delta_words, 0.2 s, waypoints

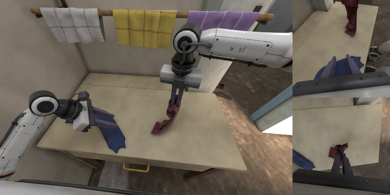R 125 371 294, 7 100 -3, 94 -8 -34, 9. L -159 460 258, 52 82 23, 41 0 -91, 44. Base. Head 6 49. Camera 1338, 0 75 66, 100 0 0

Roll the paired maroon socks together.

R left 8 up 24 tipnear 1 ccw 2 tipright 2 close 4 L right 0 B500500500
